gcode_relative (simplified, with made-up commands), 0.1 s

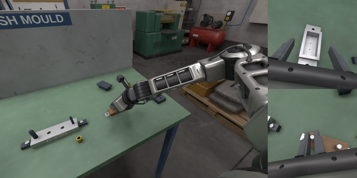R 521 -165 929, 64 35 -68, 49 -87 0, 11. L 539 362 953, 76 -11 -64, -14 -99 0, 84. Base. Camera 116 -44 1317, 70 -41 -58, -50 -86 0

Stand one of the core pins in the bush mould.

T1 G91 G1 X0.2 Y4.0 Z10.8 A0.0 B0.0 C0.2 S0.0
